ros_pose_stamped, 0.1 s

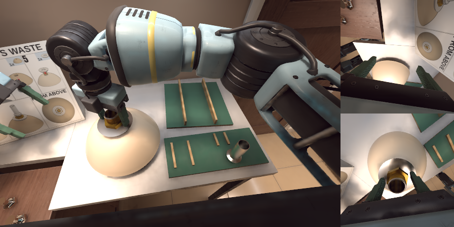R 448 131 151, 0 1 -100, -43 -90 0, 67. L 480 374 149, -3 -37 -93, 99 -13 2, 110. Base. Head -6 52. Camera 184 -8 486, 62 -6 -78, -10 -99 0
right_pose: {position: {x: 0.4478, y: 0.1306, z: 0.1513}, orientation: {x: -0.976, y: 0.219, z: 0.003, w: 0.002}}
right_gripper: {position: 0.0675}
left_pose: {position: {x: 0.4805, y: 0.3742, z: 0.1492}, orientation: {x: 0.739, y: 0.646, z: -0.135, w: 0.131}}
left_gripper: {position: 0.1100}
base: {forward: 0.0000, left: 0.0000, turn_left: 0.000}
head: {pan: -0.103, tilt: 0.901}

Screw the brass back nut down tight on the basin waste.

right_pose: {position: {x: 0.4478, y: 0.1306, z: 0.1513}, orientation: {x: -1.000, y: -0.019, z: 0.003, w: 0.001}}
head: {pan: -0.105, tilt: 0.898}
